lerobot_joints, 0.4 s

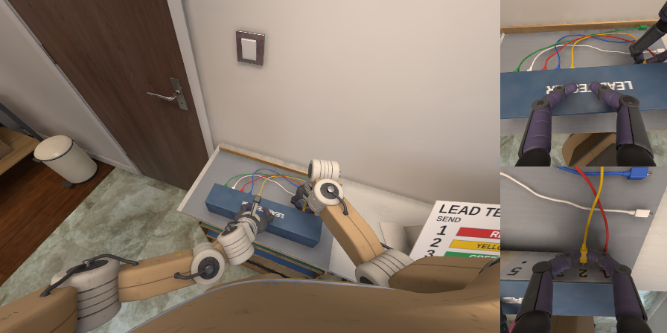R joints 6 2 -13 89 31 -95 103, 344 -264 63, 0 0 -100, -52 -85 0, 5, tips 0 -11 145, 0 11 145. L joints 30 -1 -94 76 20 -53 139, 359 -102 108, 61 -40 -68, -54 -84 0, 19, tips 0 18 146, 0 -18 147. Torso joints 658. Base. Camera 85 -15 738, 58 -12 -81, -20 -98 0
{"right_j1.pos": 6.3, "right_j2.pos": 1.6, "right_j3.pos": -12.6, "right_j4.pos": 89.0, "right_j5.pos": 31.1, "right_j6.pos": -95.2, "right_j7.pos": 102.7, "right_grip.pos": 4, "right_thumb_x.pos": 0.0, "right_thumb_y.pos": -11.0, "right_thumb_z.pos": 144.8, "right_index_x.pos": 0.0, "right_index_y.pos": 10.9, "right_index_z.pos": 145.5, "left_j1.pos": 30.2, "left_j2.pos": -1.4, "left_j3.pos": -93.9, "left_j4.pos": 76.2, "left_j5.pos": 20.3, "left_j6.pos": -52.6, "left_j7.pos": 138.8, "left_grip.pos": 15, "left_thumb_x.pos": 0.0, "left_thumb_y.pos": 17.6, "left_thumb_z.pos": 145.7, "left_index_x.pos": 0.0, "left_index_y.pos": -18.2, "left_index_z.pos": 146.5, "t1.pos": 657.5, "forward.pos": 0.0, "left.pos": 0.0, "turn_left.pos": 0.0}

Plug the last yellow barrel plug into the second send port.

{"right_j1.pos": 4.9, "right_j2.pos": 1.9, "right_j3.pos": -13.9, "right_j4.pos": 90.5, "right_j5.pos": 31.6, "right_j6.pos": -95.4, "right_j7.pos": 103.4, "right_grip.pos": 0, "right_thumb_x.pos": 0.0, "right_thumb_y.pos": 12.3, "right_thumb_z.pos": 132.1, "right_index_x.pos": 0.0, "right_index_y.pos": -23.2, "right_index_z.pos": 123.5, "left_j1.pos": 29.8, "left_j2.pos": -1.7, "left_j3.pos": -93.7, "left_j4.pos": 74.5, "left_j5.pos": 19.2, "left_j6.pos": -52.0, "left_j7.pos": 139.0, "left_grip.pos": 28, "left_thumb_x.pos": 0.0, "left_thumb_y.pos": 25.4, "left_thumb_z.pos": 148.2, "left_index_x.pos": 0.0, "left_index_y.pos": -25.9, "left_index_z.pos": 149.3, "t1.pos": 656.9, "forward.pos": -0.1, "left.pos": -0.1, "turn_left.pos": 0.0}
